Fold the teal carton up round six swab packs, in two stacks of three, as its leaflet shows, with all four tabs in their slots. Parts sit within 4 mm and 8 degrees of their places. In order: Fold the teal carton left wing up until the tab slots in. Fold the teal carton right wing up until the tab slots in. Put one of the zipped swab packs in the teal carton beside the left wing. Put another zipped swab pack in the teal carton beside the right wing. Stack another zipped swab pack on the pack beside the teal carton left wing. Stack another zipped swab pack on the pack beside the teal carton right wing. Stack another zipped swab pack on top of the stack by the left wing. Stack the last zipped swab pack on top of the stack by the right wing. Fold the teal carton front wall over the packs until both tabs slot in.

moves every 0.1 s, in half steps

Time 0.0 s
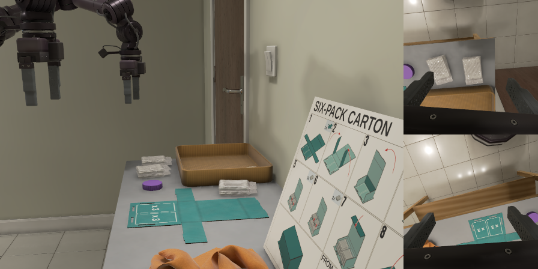C511 R415527477500600500507500600110e355441435 L444540595500600500507500600110e384451637

R498498501 L498498501
B502498501
B506492504
R499500498 L499500498 B513483508
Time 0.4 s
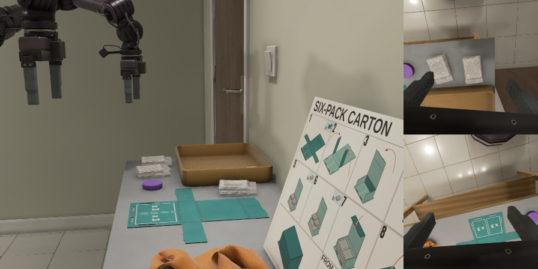C511 R417526476500600500506500600110e356441434 L445540595500600500506500600110e385450636

B520475512
B526468516
B530462519
B534458521
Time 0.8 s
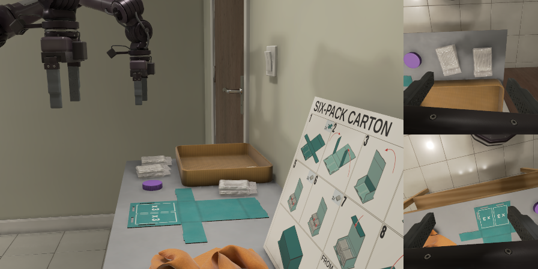C511 R433527465500600500501500600110e372441422 L454540585500600500501500600110e391451624

B537454523
B540451525
B541450526
B541450525
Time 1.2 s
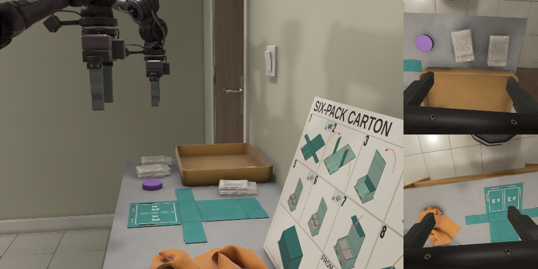C511 R455527453500600500493500600110e397441405 L467540574500600500493500600110e400451609

B540451524
B538453523
B535457522
B530462519
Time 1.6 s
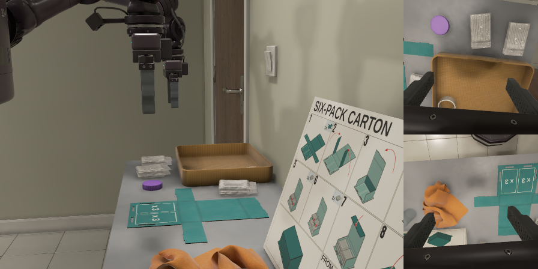C511 R474527443500600500486500599110e423441390 L478540565500600500487500599110e411451594

B525468516
B520475513
B514483509
B507490504
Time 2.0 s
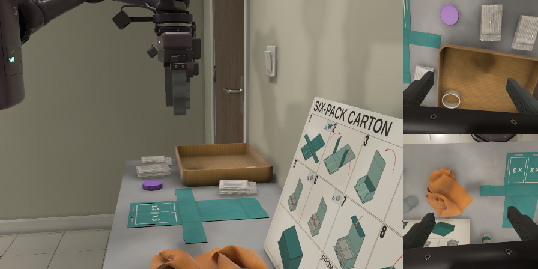C511 R488527437500600500482500598110e438441383 L486540559500600500482500598110e417450586

hold
hold
hold
hold
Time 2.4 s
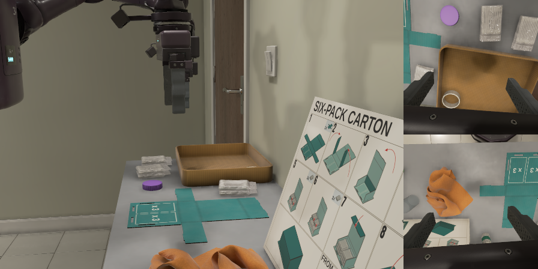C511 R487526438500600500482500598110e438441382 L486540559500600500482500598110e418450585

hold
hold
hold
hold
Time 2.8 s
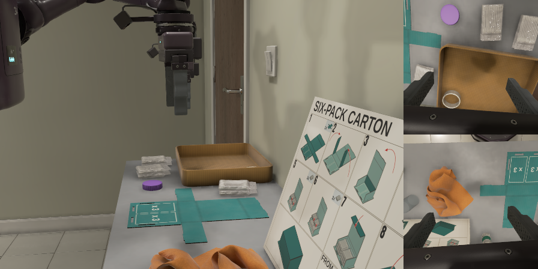C511 R487527437500600500482500598110e438441382 L486540559500600500482500598110e418451585

hold
hold
R491508481503486490460 L498506491500526500460
R482520458503472482460e459520443 L496512482500552500460
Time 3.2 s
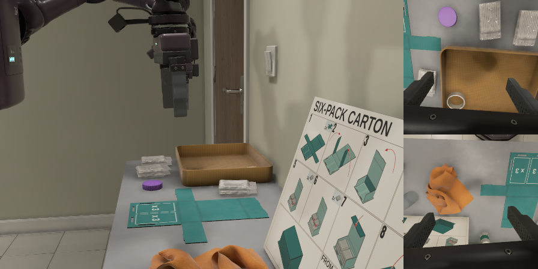C511 R486528435505600501475500597110e437442379 L486542558500600500496500600110e419450584

R474526437507462475460e437542419 L492514475500564500460
R469528430508456471500e420576399 L493514473500568500500
R476522450504466476469 L495510480500550500500e512508493
R488512476502482486500 L498504491500526500464e511512499
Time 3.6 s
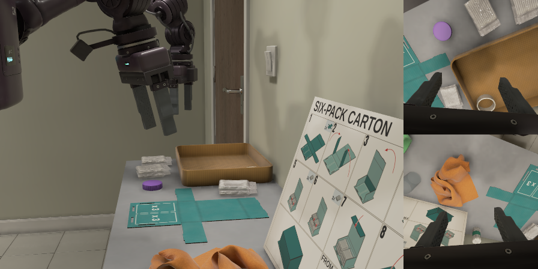C511 R481534422522597510450503586070e421456360 L485544553500600500538500593079e420450583

R494506490500490494500 L499506502500514500500e506508500
R494506492499492496500 L499506502500512500500
R492504490502492494500 L497502497500512500500
R490504485502492494500 L495500495501512498500
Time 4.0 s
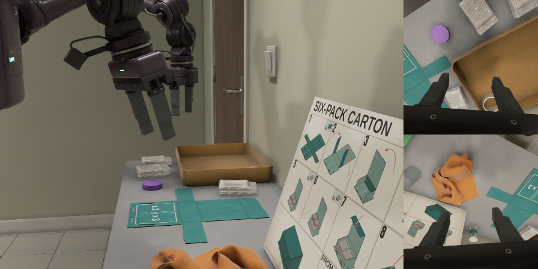C511 R481535420525596512444504583064e417465355 L486545553500600500547500588064e421451583

R490504485502492494500 L495500495501512498500
R492504485500492494500 L497502497500512500500
R493506488500492494500 L499502498500512500500
R493506494502490494500 L499504498500512500500
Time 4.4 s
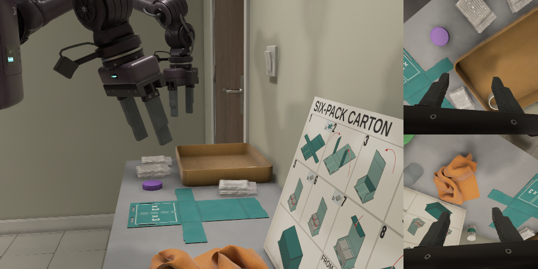C511 R479536417529595515439506579064e412475352 L486546552500600501555500584064e421451582

R494506500504490495500 L497502497500512500500
R491504495502490494500 L495502496498512499500
R489506478500488492500e471556494 L495502495498516499500
R482518458503476482500e413562491 L494508490500536500500e511512497
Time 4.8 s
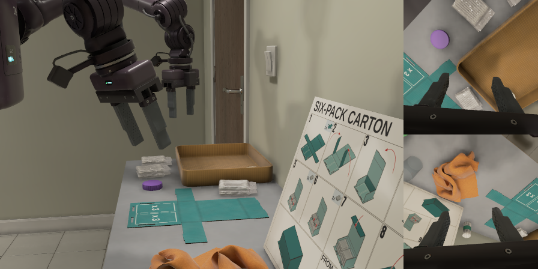C511 R478538415532593519432508573064e408488351 L485546551500600500566500576064e421451582

R473530439505462472500e359580499 L496512482500556500500e514514493
R471534430504446464500e333590513 L496516478500566500500e515510490
R476536437500436461500e356572525 L493516473500574500500e517512490
R490532483493432471500e451522514 L493516473501578498500
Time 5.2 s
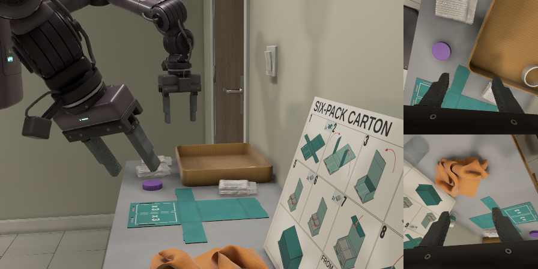C511 R473546404541583537412525541064e380505353 L484550545500600500595500531064e424453581

R507528521483426485500e535474487 L498520479501578498500e515510490
R517526544475424493500e585448476 L501524480498578499500e514516493
R522522562472426495500e610440482 L498522477498578499500e513512491
R521520568473424493500e622424494 L495518474499580498500e512514495
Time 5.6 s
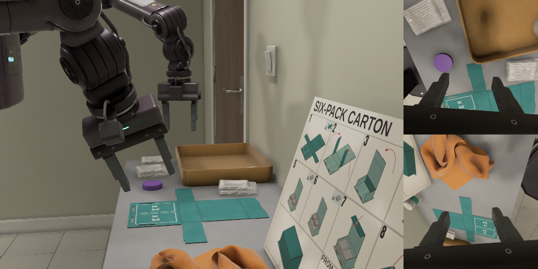C511 R478552415523589541407533481064e395496350 L485555539500600499596500471064e427456579

R518518569473424493500e630400509 L492516475499580498500
R520518570473426493500e635384528 L492516477499578498500
R522520570475426493500e638384558 L492518475499578498500e514508487
R524520571475426493500e631398581 L495518474496580499500e515516490
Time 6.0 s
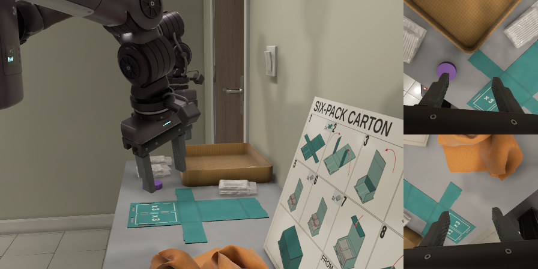C511 R483557430506595530437527427064e424472357 L483559533501600498561498421064e429457577

R524520573475426493500e622418600 L496520476498580499500
R524520573475426493500e611440611 L496516478499572498500
R522518572475424491500e597456622 L493512479499560498500e511512491
R518516565477432492500e576470616 L495508488499540498500e508520500
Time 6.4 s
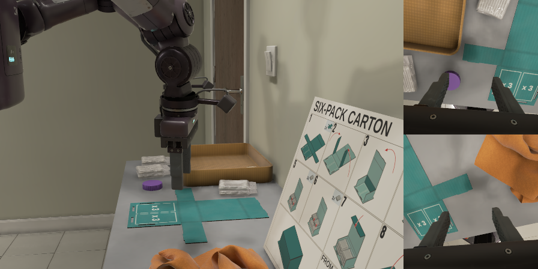C511 R489562446499599512490512401064e448457381 L483563528500600497515497401064e432458574

R514512554481446495500e557488596 L497502497498516499500e504512499
R509508536488466497500e535502561
R503502513497488497500 L496498499500500500500
hold
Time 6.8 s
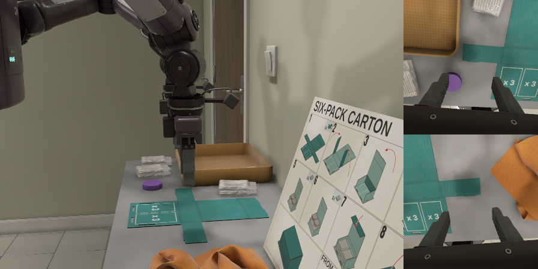C511 R491563452499600504511504401064e456456394 L483563529500600496511496401064e432459575

R497498495500500500500
R498500499500500500500
hold
hold
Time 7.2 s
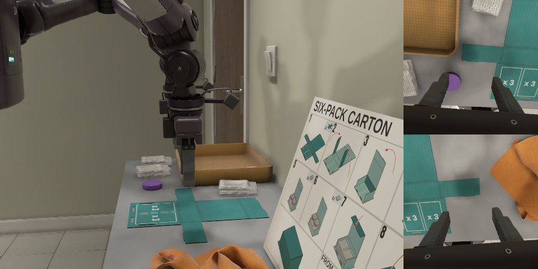C511 R491563452499600504511504401064e456456394 L483563528500600496511496401064e432459575

hold
R496496499 L496498501
hold
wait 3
R499498498
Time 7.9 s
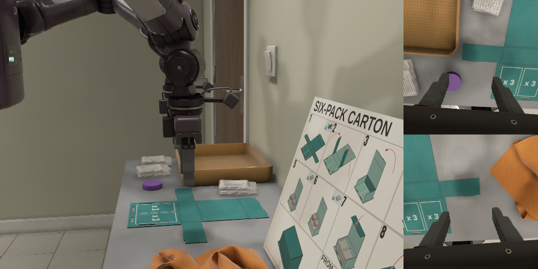C511 R491563452499600504511504401064e456456394 L483563528500600496511496401064e432459575

R500496494500502500500
R501492488501504498500
R505490483499506498500
R506488477499506498500e491490494
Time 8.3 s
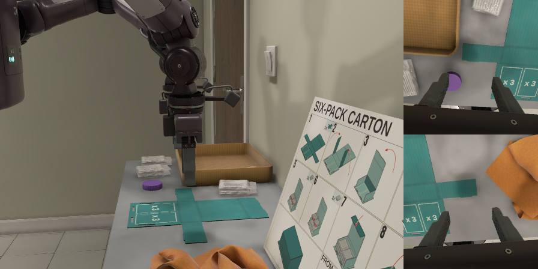C511 R492562449500600504508504400064e455455392 L483563528500600496511496401064e432459575

R508484471501508498500e487486488
R509480467501510496500e484486483
R510478463501512496500e482486481
R509478459503514497500e479486480
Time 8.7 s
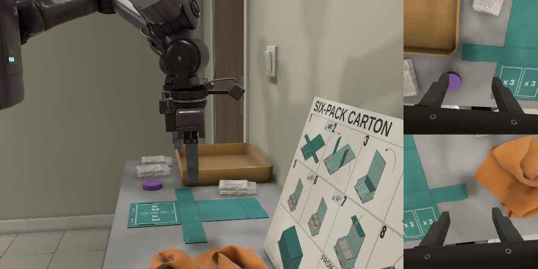C511 R495558442503600504501504400064e450452388 L483563528500600496511496401064e432459575

R508476455503516497500e473484476
R504474454503518497500e472486474
R502474453505518497500e469488471
R500474452507518496500e465490468
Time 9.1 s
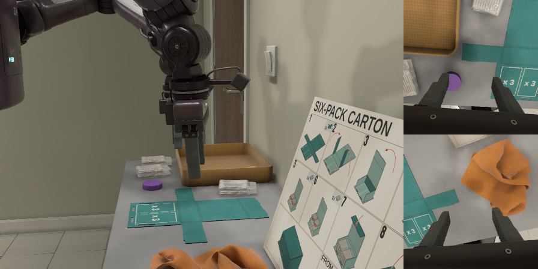C511 R496553432506600507488508401064e443448380 L483563528500600496511496401064e432459575

R498474454509520496500e461492467
R496476455511522497500e459494466
R493478459513522499500e459500466
R489478466515520498500e458506466
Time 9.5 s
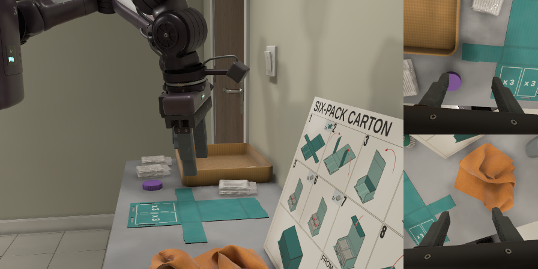C511 R496548421510598515472517406064e432448371 L483563528500600496511496401064e432459575

R485480473517520498500e454510465
R483482479519520499500e456516465
R483486487521518499500e458522466
R484488498523516500500e461526469
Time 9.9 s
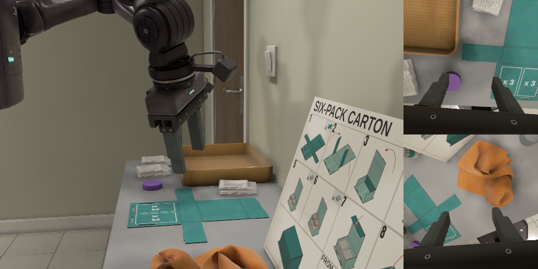C511 R493544416514595528459531415064e420452362 L483563528500600496511496401064e432459575

R484490506525516501500e464532472
R485490510525514501500e464538472
R486492515525512499500e468544475
R487496519525510501500e473548476
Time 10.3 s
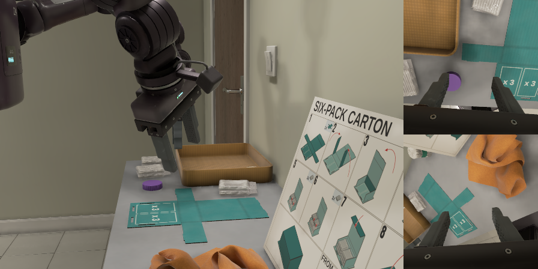C511 R490542418518588544450547427064e411461355 L483563528500600496511496401064e432460575

R488500522522508502500e482552481
R489504524522506502500e489554487
R490508528520502503500e499560489
R491510533518500503500e504564493
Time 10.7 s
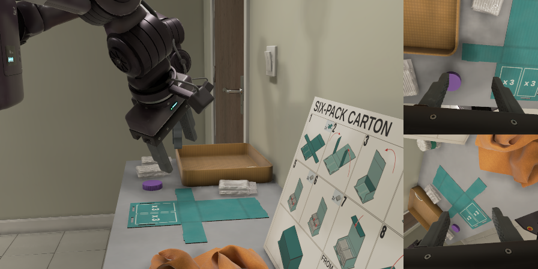C511 R489543423519580556446557438064e408472351 L483563528500600496511496401064e432459575

R491514539518498503500e510566494
R491512549515494504500
R491510558514490504500
R490510561512488503500e535556509
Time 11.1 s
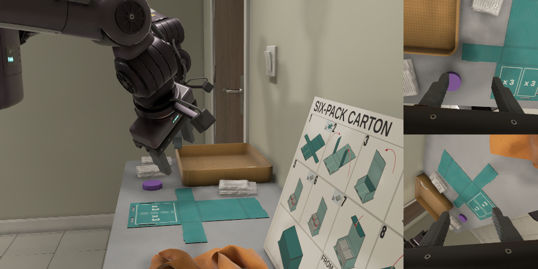C511 R488547434514572568446563444064e411485351 L483563528500600496511496401064e432459575

R490504566510486503500e539544515
R487502571508482502500e551538520
R484504572506480502500e556530523
R483502570502480501500e553526527
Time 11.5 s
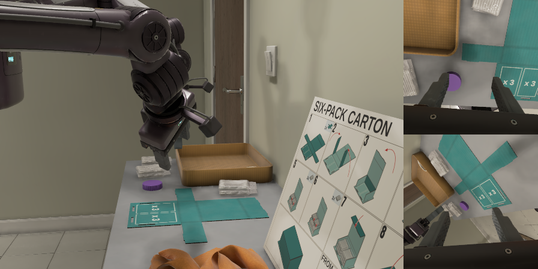C511 R485548449503568574453566441064e421493355 L483563528500600496511496401064e432459575

R482498566498478499500e556516530
R479500563496476499500e559506533
R480498557495476496500e557498534
R481500549491478495500e555486534
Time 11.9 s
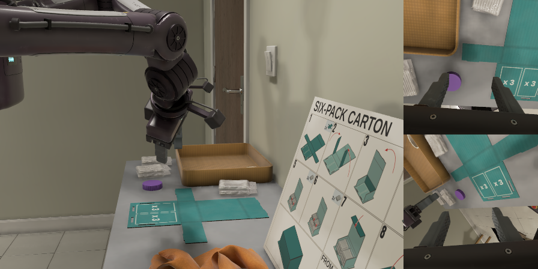C511 R482548463490569571465565432064e433494362 L483563528500600496511496401064e432459575

R481502540489478495500e557480536
R483502533485478494500e554472537
R487502525484478491500e550466538
R491502516482480491500e543462539
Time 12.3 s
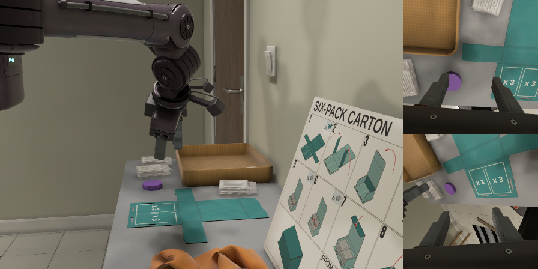C511 R479549470483576563478559422064e444488369 L483563528500600496511496401064e432460575

R494502507482482491500e536460537
R498504499480484490500e534458534
R502502492478486490500e529450537
R506502487478488490500e524448535
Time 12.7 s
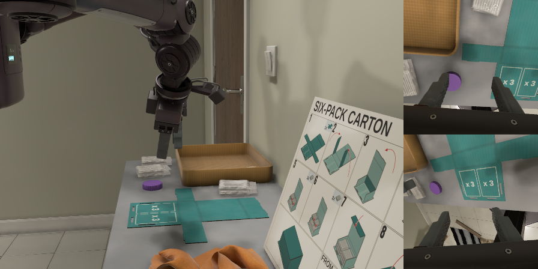C511 R479550471482587546495546411064e451478376 L483563528500600496511496401064e432459575

R509500482478490490500e518452532
R513496476478490490500e516454533
R516494473480492490500e511454530
R518492472480494488500e507454529
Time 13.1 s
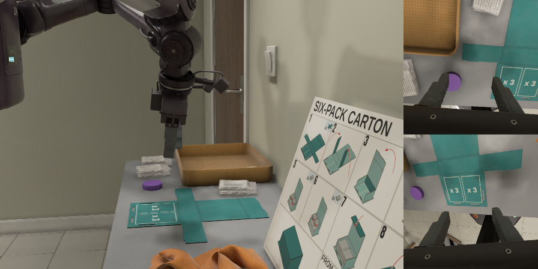C511 R482550465486594530505531405064e453467382 L483563528500600496511496401064e432459575

R518490472480496488500e505456528
R518490472482496491500e503460526
R516488471484496491500e501464525
R516488471486498492500e499468520
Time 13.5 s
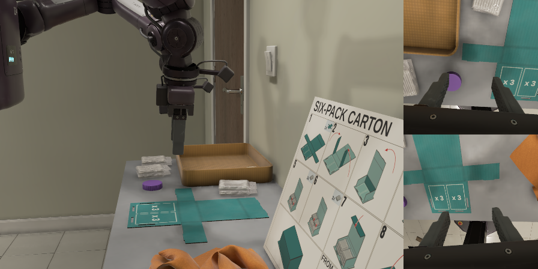C511 R486548460491598518509518402064e453458387 L483563528500600496511496401064e432459575

R516488473486500492500e499472518
R513488476488500492500e499476518
R511488482491500494500e500480516
R508490486493500496500e501486513
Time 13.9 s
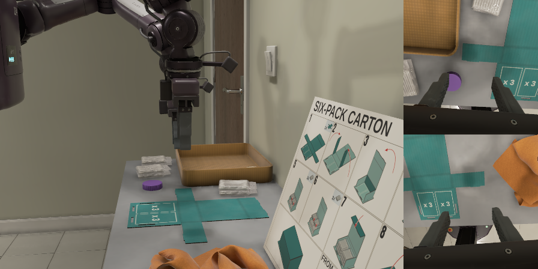C511 R490546454497600508511508401064e452452389 L483563528500600496511496401064e432459575

R506492487493500496500e501490513
R502494492e501492511
R499496496
hold
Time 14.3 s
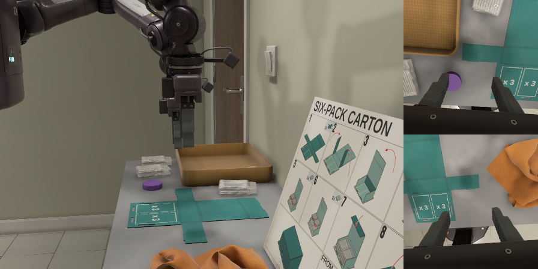C511 R491544452499600504511504401064e451450390 L483563528500600496511496401064e432459575

hold
hold
R501518511
R507542521 L498502499
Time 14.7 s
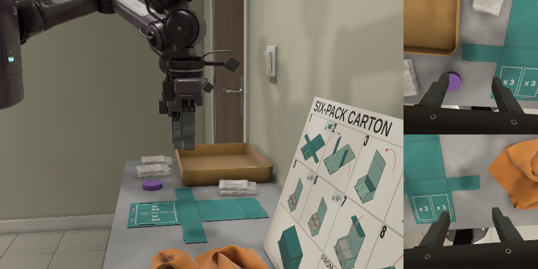C511 R492547453499600504511504401064e452451391 L483563528500600496511496401064e432459575

R512564530 L505514491
R515578535498500499500 L513530483
R512588530e539560540 L522548473
R508594523501500498500 L525562468
